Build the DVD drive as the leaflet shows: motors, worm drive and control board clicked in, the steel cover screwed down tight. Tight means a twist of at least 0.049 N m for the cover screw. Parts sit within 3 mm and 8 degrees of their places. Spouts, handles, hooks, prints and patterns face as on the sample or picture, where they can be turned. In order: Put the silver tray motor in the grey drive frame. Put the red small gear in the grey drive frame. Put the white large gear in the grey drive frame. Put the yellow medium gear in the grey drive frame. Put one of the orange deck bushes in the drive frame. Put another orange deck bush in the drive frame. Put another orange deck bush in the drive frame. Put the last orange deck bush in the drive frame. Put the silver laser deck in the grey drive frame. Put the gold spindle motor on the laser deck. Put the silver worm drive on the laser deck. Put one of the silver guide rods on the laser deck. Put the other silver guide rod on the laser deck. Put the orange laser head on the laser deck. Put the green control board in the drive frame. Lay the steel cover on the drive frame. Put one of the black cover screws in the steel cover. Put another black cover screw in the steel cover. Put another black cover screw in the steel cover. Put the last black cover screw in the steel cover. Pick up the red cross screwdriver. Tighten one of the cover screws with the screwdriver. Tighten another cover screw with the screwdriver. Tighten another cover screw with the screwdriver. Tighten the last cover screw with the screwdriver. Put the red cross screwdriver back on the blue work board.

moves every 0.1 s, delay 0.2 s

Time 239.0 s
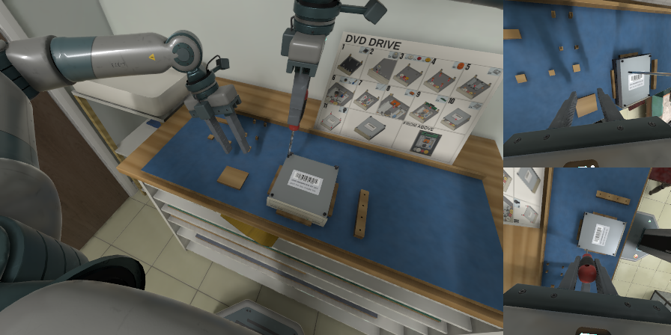C550 R524576348499600499476499403033e596512302 L490610356537592484584460463050e384548343

R492497477499438500500
R492497477500438500500
R492497477500438500500
R491497477500438500500
R492498476499438500500
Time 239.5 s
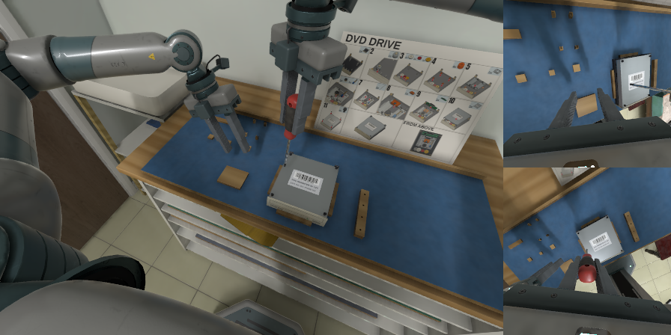C550 R521575340500600499557499418033e597516303 L490610356537592484584460463050e384548343

R492498477499438500500e497512505
R492497477499438500500e496510505
R491497477500438500500e497498501
R491497477500438500500e497496500
R492497477500439500500e497499501
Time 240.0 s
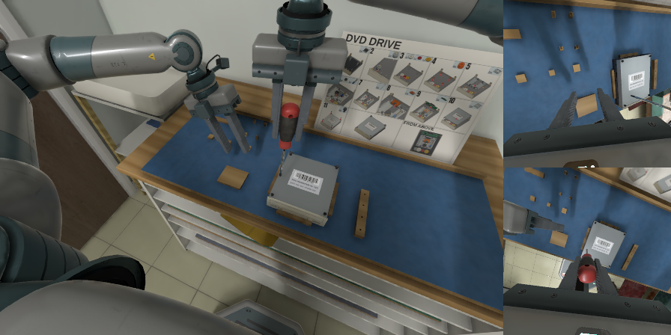C550 R517575331501600499599499488033e596521305 L490610356537592484584460463050e384548343

R492498478499443500500e496507504
R493500481499449500500e496511505
R495504486500462500500
R498509490500476500500
R499508494500488500500
